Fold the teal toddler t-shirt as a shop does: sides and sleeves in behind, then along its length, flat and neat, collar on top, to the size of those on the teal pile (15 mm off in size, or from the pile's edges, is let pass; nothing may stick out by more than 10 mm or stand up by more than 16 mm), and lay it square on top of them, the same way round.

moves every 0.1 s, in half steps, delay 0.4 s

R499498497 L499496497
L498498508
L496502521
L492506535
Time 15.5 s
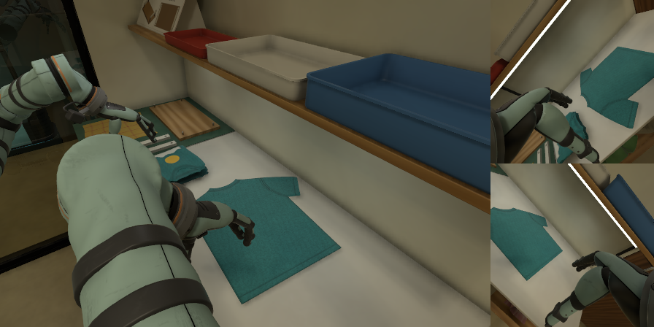C536 R487586312500600500582500557080t513490603i518589604m503590605e499555231 L431590394500600500418500442081t513510603i518411604m503410605e347576403

L491508546
L490508555
L490512562
L489514568
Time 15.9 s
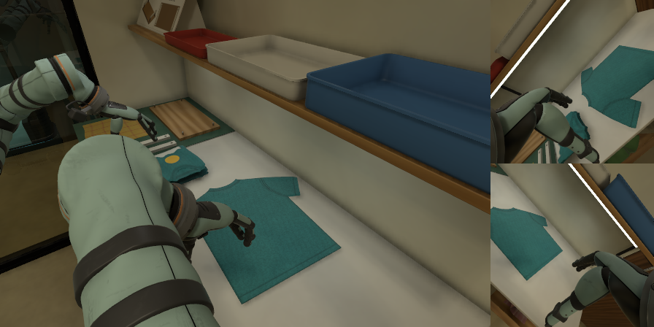C536 R487586312500600500582500557080t513490603i518589604m503590605e499555231 L430590397500600500418500442081t513510603i518411604m503410605e346576403

L487514574
L487514579
L487516581
L486516583
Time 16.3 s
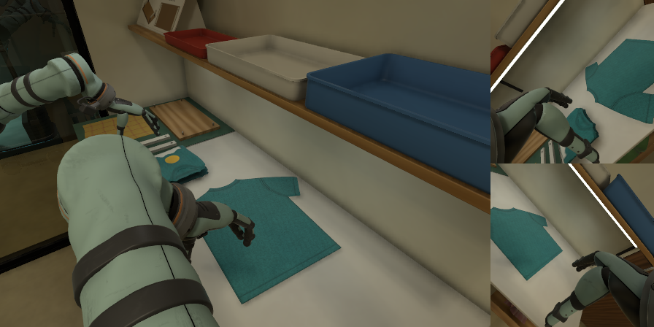C536 R487586312500600500582500557080t513490603i518589604m503590605e499555231 L428594412500600500418500443081t513510603i518411604m503410605e339575399

L486516583
L485516585
L488516584
L487516581
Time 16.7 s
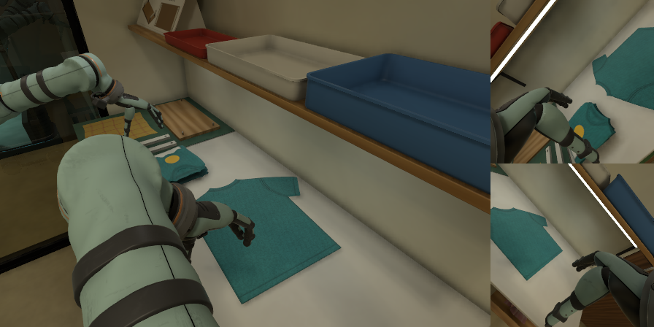C536 R487586312500600500582500557080t513490603i518589604m503590605e499555231 L426597428500600499418499443081t513510603i518411604m503410605e337574399

L489516578
L490514574
L491512567
L491510560
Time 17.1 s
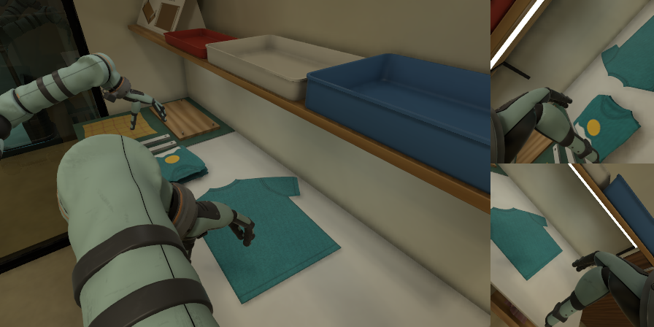C536 R487586312500600500582500557080t513490603i518589604m503590605e499555231 L422602450500600499418500443081t513510603i518411604m503410605e342581403

L492510554
L494508543
L497504536
L499500521
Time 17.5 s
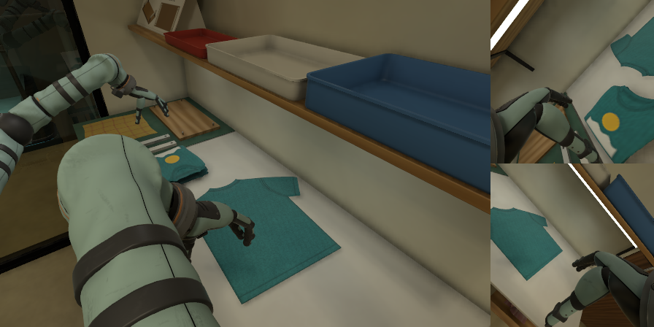C536 R487586312500600500582500557080t513490603i518589604m503590605e499555231 L420605465500600499418500443081t513510603i518411604m503410605e349586406

L501498506
hold
hold
hold
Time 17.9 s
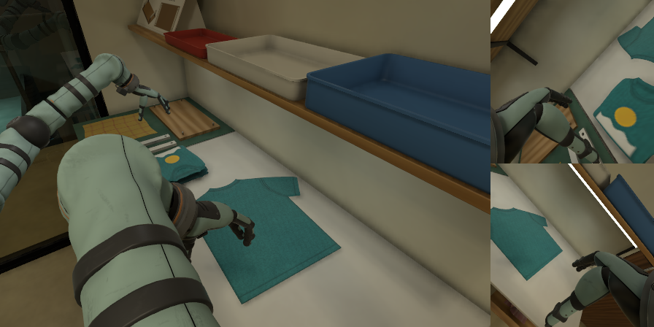C536 R487586313500600500582500557080t513490603i518589604m503590605e499555231 L419608475500600499418500442081t513510603i518411604m503410605e358589408

hold
L499494494
L498492492
hold
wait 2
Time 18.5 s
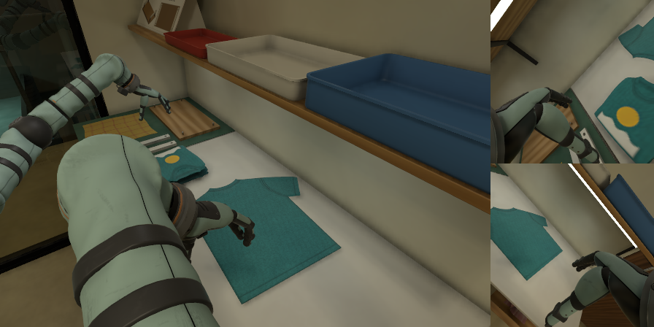C536 R487586312500600500582500557080t513490603i518589604m503590605e499555231 L419608475500600500418500442081t513510603i518411604m503410605e359590408

R501502503 L503496488
R503510507t500508502i500495501m500497500 L506498478t500492502i500505501m500503500
R505516510t500502501i500498501m500498500 L509500470500498500500t500498501i500502501m500502500
R506518513500502500500t500504501i500495501m500495500 L508502465t500496501i500505501m500505500
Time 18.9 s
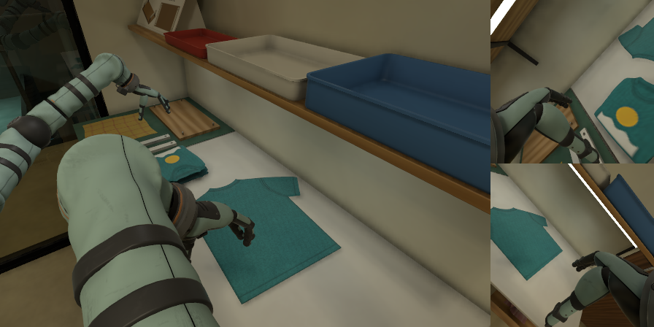C536 R487586312500600500582500557080t513490603i518589604m503590605e499555231 L419607475500600500418500442081t513510603i518411604m503410605e358589408

R508520514t500503500i500496500m500495500 L510502461500498500500t500497500i500504500m500505500
R508524517t500505500i500495500m500495500 L511502460500498500500t500495500i500505500m500505500
R508528517t500504500i500496500m500495500 L514504455500496500500t500496500i500504500m500505500
R510528518501502498500t500507501i500496501m500497500 L515508448498496499500t500492501i500505501
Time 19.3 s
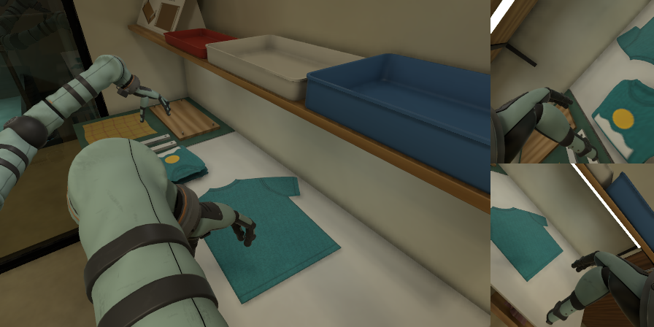C536 R488589315500600500582500557080t513494604i518586605m503588605e500556234 L421608470500600500419500442081t513506604i518414605m503413605e353589407

R509530520t500519501i500488501m500493500 L516510444498496499500t500479500i500513501m500508500
R509532520502502501500t500503500i500497500m500496500 L517510442498494499500t500497500i500503500m500504500
R509534520502502501500t500499499i500500499m500495500 L519510439498494499500t500501499i500500499m500505500
R509536520t500496499i500501499m500495500 L522512434500494500500t500502499i500498499
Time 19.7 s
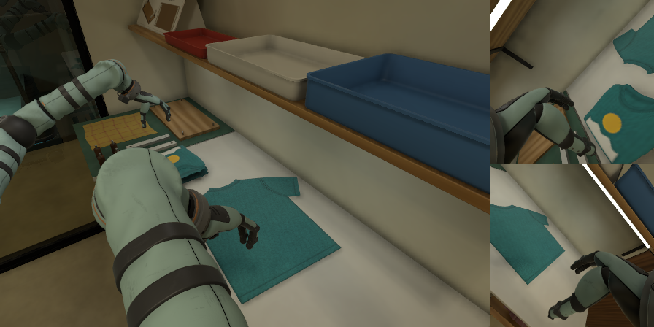C536 R490594319500600499582501557070t513498605i518580605m503582605e501558237 L423609463499600501420500440071t513502605i518420605m504418605e349588406

R509536520501502498500t500500499i500498499m500495500 L521516431500494500500t501486499i500508500m500506500
R508538521t500503500i500496500m500495500 L522516429498492499500t500498500i500503500m500504500
R509538520500502500500t500504500i500495500m500496500 L525516426497492501500t499500500i500504500m500505500
R507540519500502500500t500504500m500499500 L526516424500492500500t500496499i500503499
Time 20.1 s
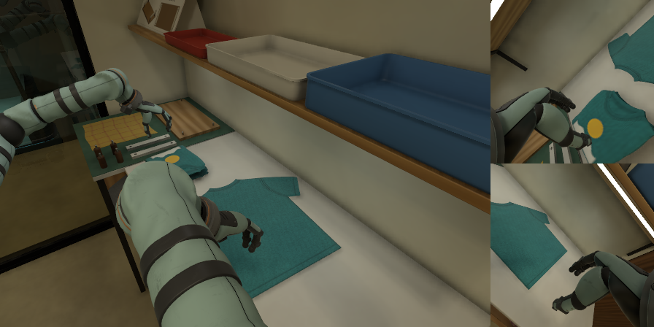C536 R492602324500600500583500555057t513506605i518575606m504576605e503562242 L427612450500600500423500437056t513493605i518426606m504424605e344585404

R507538519503502499500t501516498i500489499m500495499 L526518420500490500500t500499500i500501500
R507538516503502499500t500503500i500496500m500495500 L528520416498490499500t500497500i500505500m500505500
R507540516500502500500t500503500i500496500m500495500 L531522408498488499500t500499500i500502500m500501500
R506540518500504500500t500503500i500497500m500499500 L533526401499486502500t500489498i500507499m500503499
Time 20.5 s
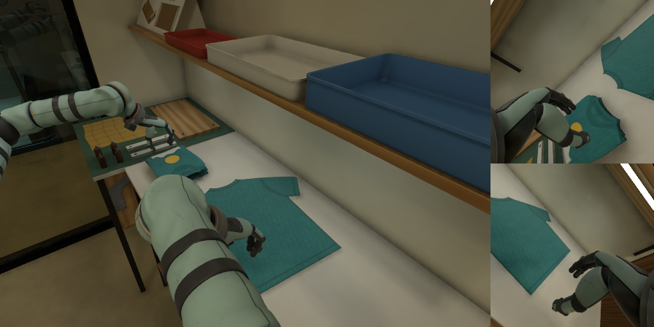C536 R494611329500600499584500554051t513507605i518571605m504570605e504566247 L433617435500600500427500432047t513489605i518430606m504430605e343584404

R504540517t501517497i500489498m500496499 L534528399499486502500t500499500i500502500m500502500
R505540515503502499500t500503500i500496500m500496500 L535528402500484500500t500497500i500504500m500505500
R504536512t499500501i500498501 L532528409498486499500t500499501i500504501
R504536509500502500500t499499501i500499501m500496501 L528528421498488499500t500497500m500505500
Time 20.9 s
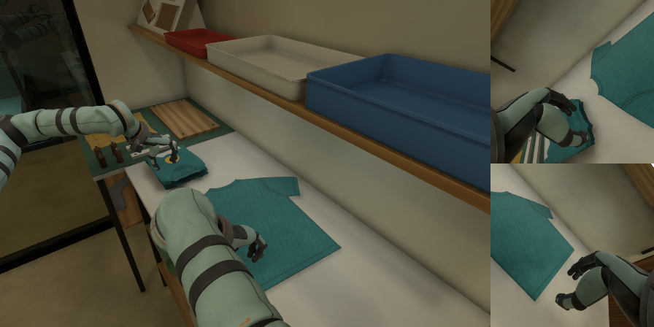C536 R496620333500600499585500553037t513515604i518564605m504565605e505571252 L439622417500600500433500426039t513486605i518434605m504434605e349588406

R501534506500502500500m500496500 L519528439500490500500t500497500i500505500m500505500
R501532503t500502500m500495500 L513528456500492500500t500497500m500505500
R500528500t500507498i500495499m500498499e505528503 L508526472t500497500i500505499m500501500
R500526500t500501500i500499500m500498500e504530505 L505526480t501486496i500511497m500504499
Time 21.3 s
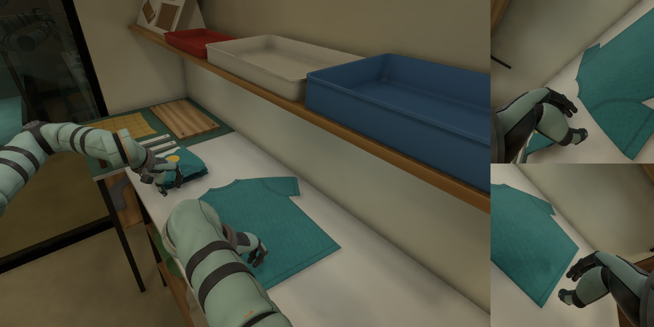C536 R497631338500600500586500551026t513521604i518558605m504561605e506577257 L448630394500600500442500419029t513481604i518440606m504438605e369595409

R500524500t500505499i500496499m500498500 L502526485500498500500t500498500i500502500m500501500
R501522498t500497501i500502501m500499501 L501524487t501490497i500506498m500505499
R499520497 L501520491t499506502i500494502m500500501
R499518497 L500520493i500495501
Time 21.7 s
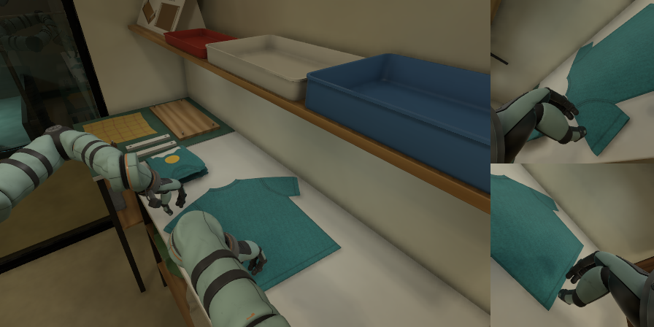C536 R498638338500600500586500550017t513525604i518554605m504556605e506582258 L451637386500600501446500416021t513477604i518445605m504443605e377598408

R498512499i500501500 L500516496
R498508499 L499512497m500499500
R499504497
R499500497
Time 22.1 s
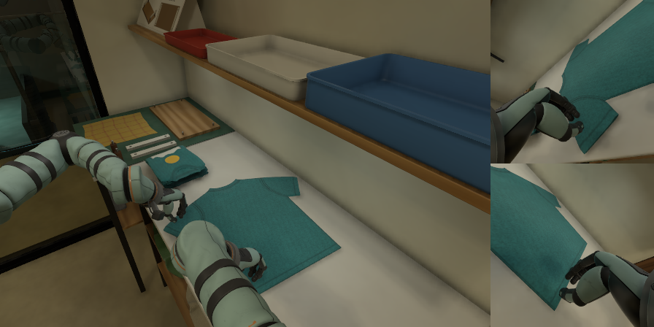C536 R498643339500600500586500550018t513525604i518555606m504555606e507585259 L451642384500600501447500415010t514470603i518450604m504446605e378601408

L499496497
hold
hold
hold
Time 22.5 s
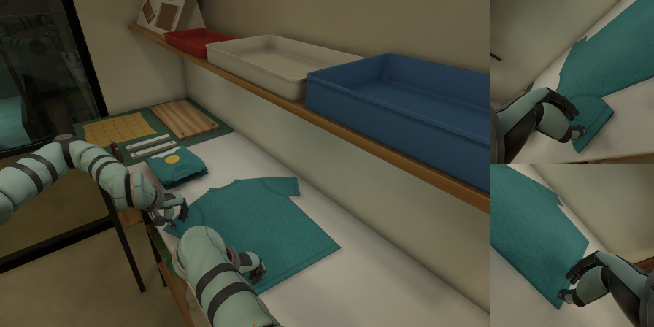C536 R498646339500600500587500550020t513523605i518556606m504556606e507586259 L452645384500600500447500415020t512476605i518445605m504444605e378603408

R499496497
R498494496 L498498499
hold
L498496499500498500500
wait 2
R498500499501500498500 L498500499
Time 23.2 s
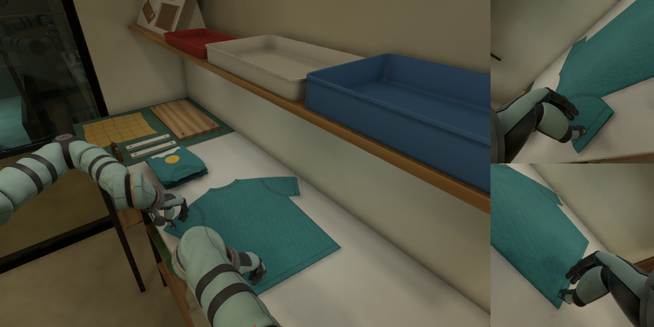C536 R498646338500600500586500550020t513523605i518556606m504556606e507586259 L451646384500600500447500415020t512477605i518444605m504444605e378603408

R498504499e499498506 L496504500
R498506499502500497500e499494506 L494506501500498500500
R498508499503500495500e498498508 L495508504500496500500
R497510498e498496503 L495508504
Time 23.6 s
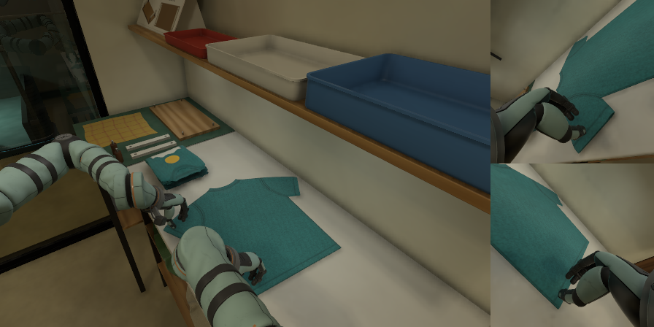C536 R498646338500600500586500550020t513523605i518556606m504556606e507586259 L451646384500600500447500415020t512477605i518444605m504444605e378603408

R497508498504500498500e497498505 L494510501500498500500
R499508497e498502508 L496510500500498500500
R499510497501500498500e499502506 L497508501500498500500
R498508499e499502506 L498508499
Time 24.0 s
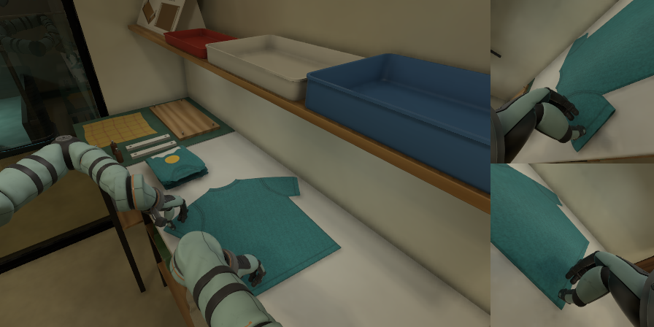C536 R497648339503600502586497550020t513523605i518556606m504556606e506584260 L451648385500600500449500414020t512477605i518444605m504444605e377604408

R498504499 L498504499
R499504497 L497504498
R499502497 L499502497
R499502497
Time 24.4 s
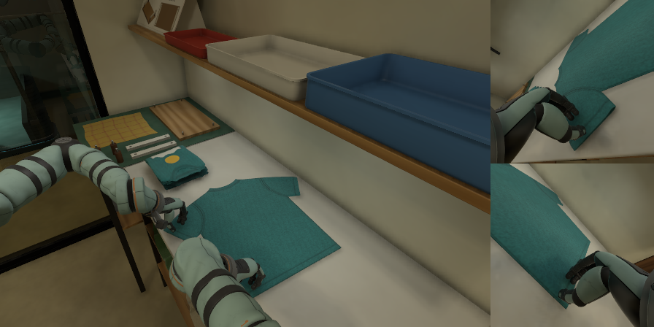C536 R497651339504600503586495550020t513523605i518556606m504556606e506584261 L450650386500600500450500413020t512477605i518444605m504444605e377606408

L499498497
hold
hold
R498500499 L499500497t500501500
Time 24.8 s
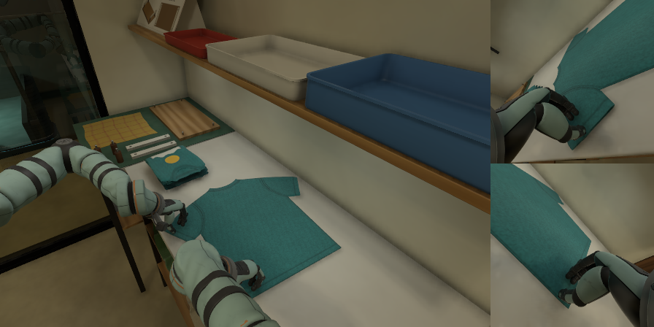C536 R497652339504600503586495550020t513523605i518556606m504556606e506584261 L450652386500600500450500413020t512476605i518444605m504444605e376607408

Rt500501500i500499500m500499500 Lt500499500i500502500m500502500
R501500498t501507499i500495499m500497499 L500500500t501493498i500504499m500502499
R503500499t501515496i500490497m500494498 Lt502485495i500509497m500504498
Rt503525489i499483493m500491496 L501500503t503474490i499515494m500508497
R502498501t504530484i499480491m500489495 L501500503t504470484i499519491m500510496
R503496502i499483492m500491496 L502498501t503477487m500508497
L502496501t504477486i500518492m500506498
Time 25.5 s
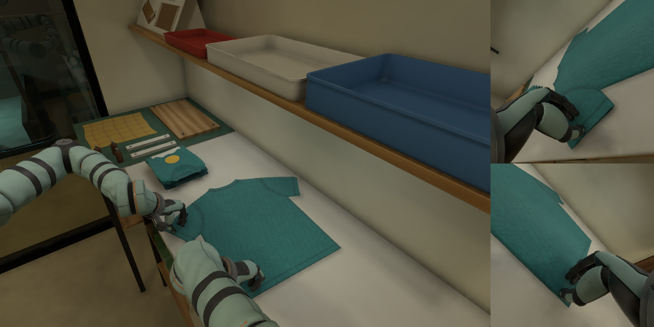C536 R498652339504600503586495550010t513529603i518551604m504553605e506585261 L450652386500600500450500413010t513470603i518449604m504447604e376607408

R503496499t504524486i499481491m501494498 Lt504476486
Rm501493498 L502498501i500519491m500505498
R503498499t504524486i498481491 L501498503t505475485i502520491m501506498
R502498501t504525485i498480490m500492497 Li501521491
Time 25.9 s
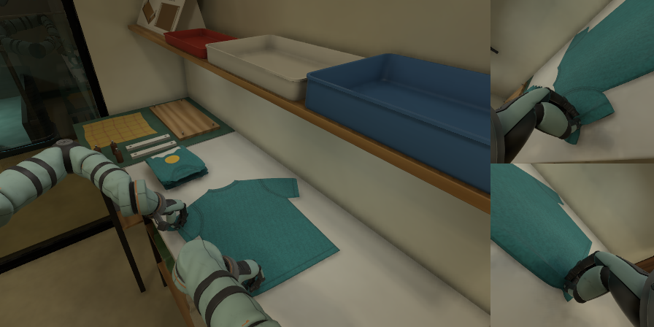C536 R498653339504600503586495550000t514537601i518547603m503546602e506585261 L451653387500600500450500413000t513463601i516451603m503454602e376607408

Rt504526485i498479490 L500498500t504474485m501506498
Li500521490m500506497
Rt504527484i498479489m500492496 Lt504473484i500521490m500507497
Ri498478489 Lt504472483i499522489
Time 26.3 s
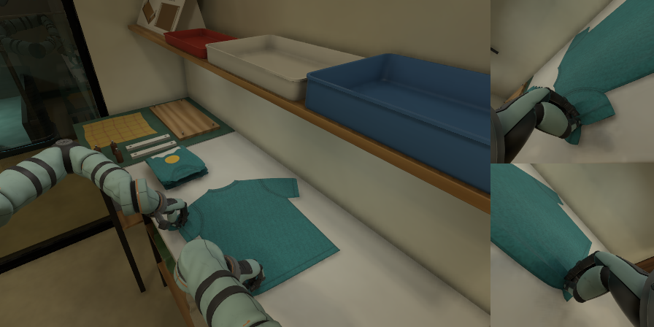C536 R499653340504600503586495550000t513537601i518547604m504545603e506585261 L451652387500600500450500413000t513463601i516451604m504455602e376607408

Rm500491496
Rt504528483
Ri498478488
Rm501491496 Lm500507497
Ri498477488 L499498497
R501496498t504529483 L501492498
R501494498 L504486500m500507496
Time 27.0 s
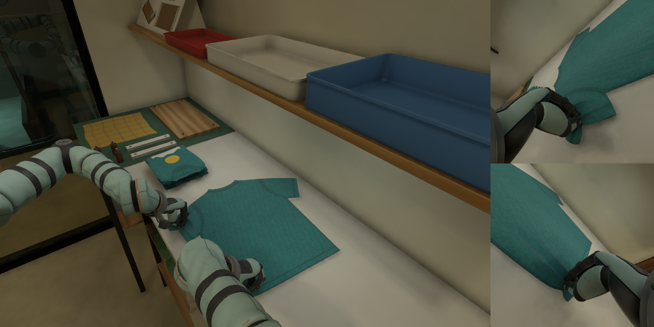C536 R499652340504600503586495550000t513537602i518546605m502543603e506585262 L451652387500600500450500413000t515463602i519452605m504456603e376607408

R501492498t505530482i498477487m502491495 L506482501t503472483i497523489
R501490498i498476487 L506478501
R503488499 L508476502i497523488
R503488499 L510476504t503471482i497523488m500508496
R502490501t505530481 L510474504500502500500
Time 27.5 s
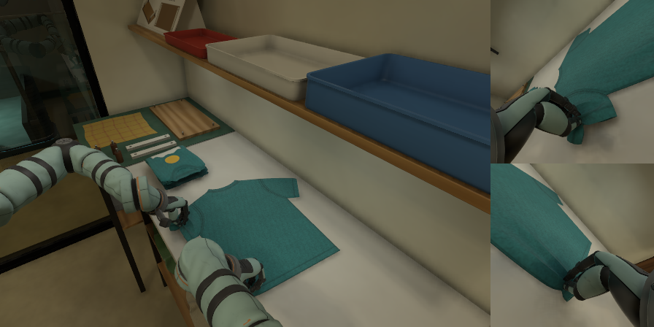C536 R499652340504600503586495550000t513537603i518546605m502543604e506585261 L452651388500600500450500413000t515462602i519452605m504456603e376606408

R503490502499500502500 L511474505500504500500
R504488500498500503500 L513474506500508500500
R504486500497500505500 L515472507497510501500i497524487
R506486501496500507500 L516470508497512501500
